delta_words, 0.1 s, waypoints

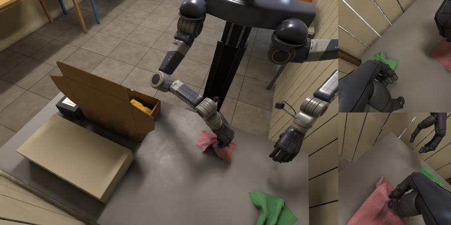R 280 802 423, 0 100 -1, 92 0 -39, 0, tips 16 39 124, 22 51 126, 8 49 126, -13 47 122, -28 49 110. L 485 741 341, 0 100 0, 56 0 83, 40, tips 15 -19 124, 21 -74 125, 4 -74 125, -12 -75 122, -28 -77 110. Base. Camera 1642, 3 81 59, 100 -4 0

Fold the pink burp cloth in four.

R up 4 tipaway 0t504536481i496478489m497489494r500501500l501501500 L left 1 tipaway 0 open 1t500500500i500500500m500500500r500500500l500500500 B500500500
